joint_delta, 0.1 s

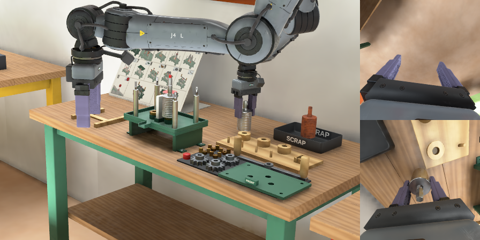R joints -3 10 66 59 -17 -66 0, 163 -621 80, 0 0 -100, 77 63 0, 49. L joints 20 -4 -12 76 3 -96 10, 536 139 281, 0 0 -100, 0 100 0, 94. Torso joints 744. Camera 230 1414 673, 8 -95 -29, -100 -9 2

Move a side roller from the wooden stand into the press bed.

R499495505519495485502489 L500500500499500500500500
